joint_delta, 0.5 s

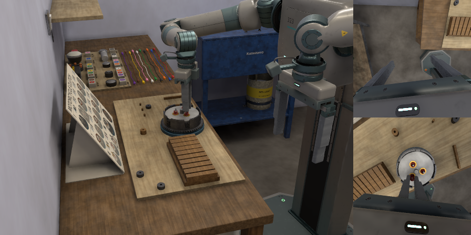R joints 68 47 -73 130 -101 100 125, 457 -210 911, 0 0 -100, -71 -71 0, 15. L joints -26 121 27 124 112 -73 45, 455 391 1080, 0 0 -100, 0 -100 0, 128. Torso joints 717. Base. Camera 1021 976 1552, -36 -81 -46, -91 41 -2

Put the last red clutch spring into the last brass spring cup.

R498502488498489489498485 L499500500500499501500500 B500500500
